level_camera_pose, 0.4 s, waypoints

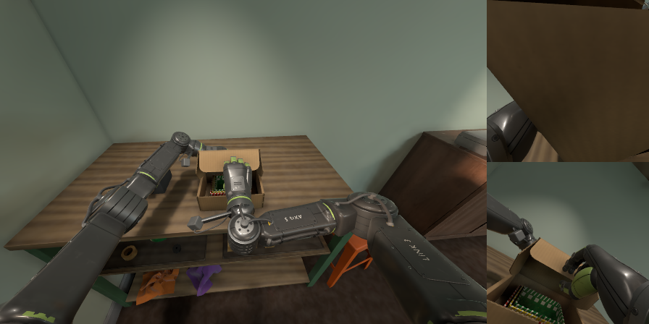R -44 345 394, -14 56 82, -3 -83 56, 20, tips 15 30 124, 21 63 126, 4 66 125, -13 63 121, -27 64 109. L -68 452 537, 35 93 9, -92 36 -14, 42, tips 15 -18 124, 22 -75 125, 4 -75 125, -12 -76 121, -27 -78 110. Base. Head 0 37. Camera 511, 0 61 79, 100 0 0
R489586349486556582497417556020t500500500i500500500m500500500r500500500l500500500 L483613384535593509408536486042t500500500i500500500m500500500r500500500l500500500 B500500500 E500500

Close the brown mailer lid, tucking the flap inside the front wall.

R489588349487574566496433574016t500501500m499496499l500501500 L483613384535593509408536486041t501500500m500501500
